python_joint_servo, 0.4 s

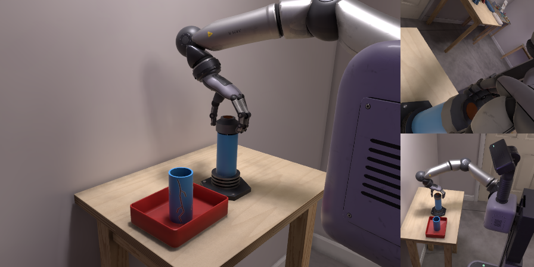R joints 115 21 52 67 133 111 15, 488 -145 163, 0 1 -100, -95 -32 0, 63, tips 13 2 105, 18 77 106, 4 77 106, -10 77 102. Torso joints 786. Base. Camera -56 356 380, 75 -58 -31, -61 -79 1
arm.servo_j([2.010, 0.372, 0.904, 1.163, 2.330, 1.944, 0.257])
arm.gripper.move(0.063)
arm.move_thumb(0.013, 0.002, 0.105)
arm.move_index(0.018, 0.077, 0.106)
arm.move_middle(0.004, 0.077, 0.106)
arm.move_ring(-0.010, 0.077, 0.102)
torso.move(0.786)
base.move(0.000, 0.000, 0.000)

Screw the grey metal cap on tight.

arm.servo_j([2.257, 0.320, 0.751, 1.589, 1.962, 1.674, -0.503])
torso.move(0.785)
